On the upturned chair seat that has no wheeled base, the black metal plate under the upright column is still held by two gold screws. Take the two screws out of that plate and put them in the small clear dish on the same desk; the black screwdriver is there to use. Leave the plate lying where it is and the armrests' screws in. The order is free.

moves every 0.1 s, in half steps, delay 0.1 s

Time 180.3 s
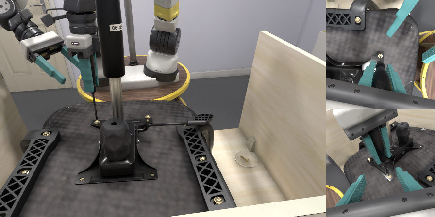C534 R433572399573557463455500411074e398481494 L448576388495600493513507599027e501485461

hold
L501498503500502500500
hold
hold
L503500503
L503502503
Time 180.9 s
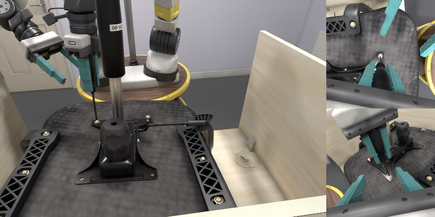C534 R433572399573557463455500411074e398481494 L448576388494600493523508597027e502485461

L501506503
L501510503500496500500
L502506501502476501500
L502502501503452503500
L502502501505426504500
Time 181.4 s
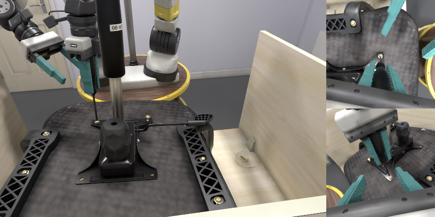C534 R433571399573557463455500411074e398481494 L448578388494600493515508599027e502485461

L502502501504404506500
L504502501504394506500
L504502501506392506500
L504502501506392506500
L504502501506392506500
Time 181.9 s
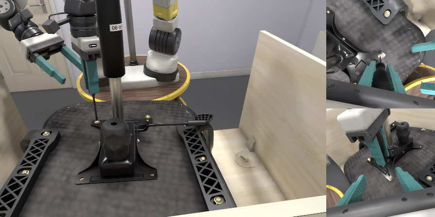C534 R433571399573557463455500411074e398481494 L448578387494600493435501576027e499484462

L504502501504392506500
L504502501504392506500
L504502501506392506500
L504502501506392506500
L503502503504392506500
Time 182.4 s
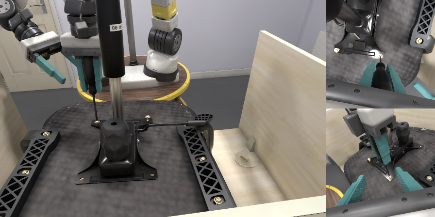C534 R433571399573557463455500411074e398481494 L448577387494600494403493476027e494484464

L501502503504392506500
L501502503506392506500
L501502503506394506500
L501502504504414506500
L501502504502438505500
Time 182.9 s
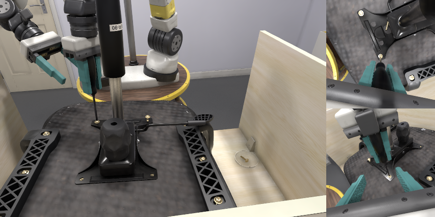C534 R433572399573557463455500411074e398481494 L448577387495600494459492409027e491483466

L501502503501464503500
L501502503
hold
hold
L501496503
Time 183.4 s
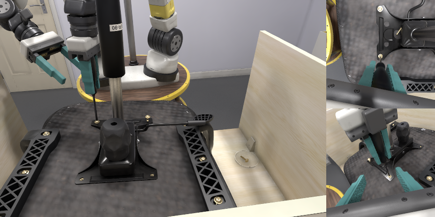C534 R433571399573557463455500411074e398481494 L448577387495600493488493401027e490483467

L501490503498504499500
L501488503498524499500
L501492503497548497500
L501496503496574494500
L501498503496594494500
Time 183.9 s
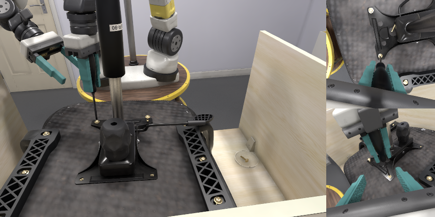C534 R433572399573557463455500411074e398481494 L448576387495600493463492407027e491483467

L502498501496604494500
L502498501494606494500
L501498503494606494500
L501498503494606494500
L501498503494606492500
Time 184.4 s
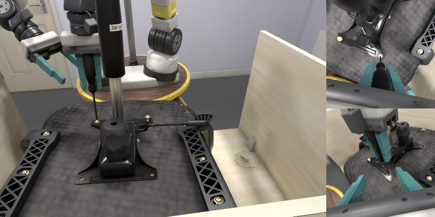C534 R433571399573557463455500411074e398481494 L448576387494600493402493479027e495483465

L501498503494608492500
L501498504494608494500
L501498504494606494500
L501498504494606492500
L501500504494608492500
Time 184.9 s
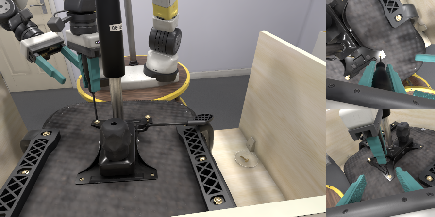C534 R433571399573557463455500411074e398481494 L448576387495600493430501572027e499484463

L501498503494608494500
L501498504496602494500
L502498505496584494500
L501498503495562496500
L501498503496534499500
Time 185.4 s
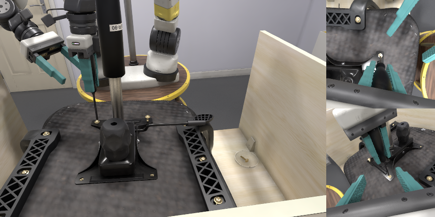C534 R433572399573557463455500411074e398481494 L448576388495600493513507599027e502485461

L501498503500512500500
hold
hold
L501500503
L501502503
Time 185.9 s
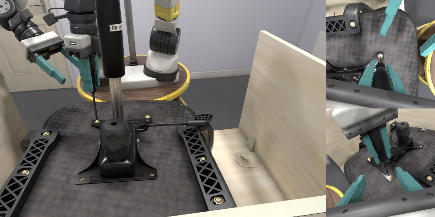C534 R433572399573557463455500411074e398481494 L448576388494600493523508597027e503485461

L501506503
L501508503500496500500
L502506501500478500500
L502502501501454503500
L502502501504424506500
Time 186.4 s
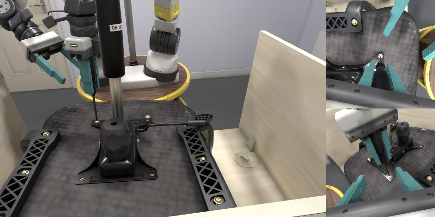C534 R433571399573557463455500411074e398481494 L448577388495600493511507599027e502485460

L503502499506402506500
L502502501506394506500
L504502501504392506500
L504502501504390506500
L504502501506390506500
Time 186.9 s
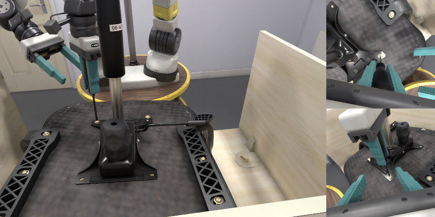C534 R433571399573557463455500411074e398481494 L448577387494600493428501569027e499485462

L504502501506392506500
L504502501504392506500
L504502501504392506500
L504502501506392506500
L504502501506392506500e478498509
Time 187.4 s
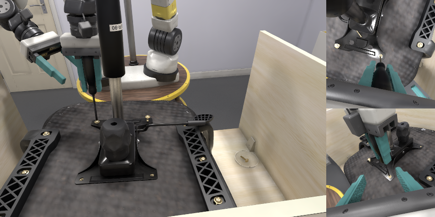C534 R433571399573557463455500411074e398481494 L448577387494600493403493476027e495484464

L501502503504392506500
L501502504504392506500
L501502503504394506500
L501502503504412506500
L501502503502436505500
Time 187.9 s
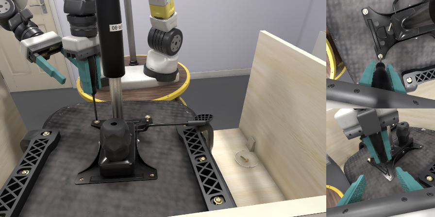C534 R433571399573557463455500411074e398481494 L448577387495600493466492406027e491483466

L501502503501466503500
L501502503499488502500
hold
hold
L501496503
L501490503500502500500
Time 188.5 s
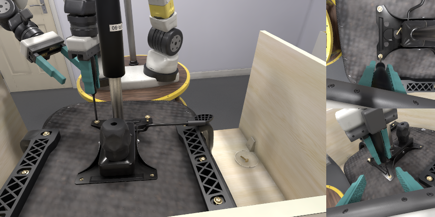C534 R433571399573557463455500411074e398481494 L448577387495600493487493401027e490483467

L501490503499522497500
L501494503497548497500
L501496503495574496500
L502496501496596494500
L502498501494604494500
